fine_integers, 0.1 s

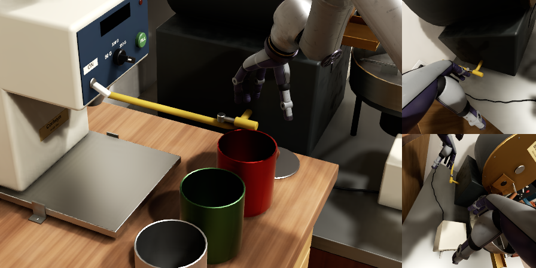R 519 149 296, 0 0 -100, 75 66 0, 106, tips 16 -12 136, 28 115 137, 6 116 138, -18 116 134. L 561 492 237, -11 -9 -99, -82 -56 14, 106, tips 17 12 136, 28 -115 137, 5 -116 138, -18 -116 134. Camera -654 612 959, 83 2 -55, 3 -100 1
51921,14927,29550,-12923,-28631,11,10560,1640,-1214,13572,2838,11469,13733,550,11575,13786,-1762,11577,13388,56072,49227,23709,26614,-14094,-798,10560,1654,1213,13574,2840,-11491,13726,550,-11562,13783,-1764,-11602,13379

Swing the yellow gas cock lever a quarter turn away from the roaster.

51919,14924,29547,-12923,-28630,11,10560,1639,-1213,13573,2838,11468,13733,550,11575,13786,-1762,11577,13388,56050,49258,23734,26621,-14085,-776,10560,2454,813,13674,2840,-11891,13626,550,-11662,13783,-1764,-11601,13379
